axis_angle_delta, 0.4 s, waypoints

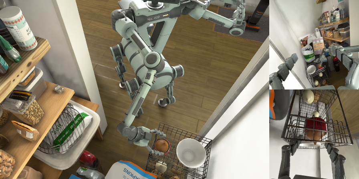R 707 -225 654, 33 69 -64, -83 54 15, 81. L 414 122 1152, 52 -85 -7, -85 -51 -11, 116. Camera 967 -486 1627, -53 22 -82, 37 93 1

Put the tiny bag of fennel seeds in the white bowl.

right position: -1.1 -3.5 8.4; rotation: -0.19 -0.96 -0.21 2.6
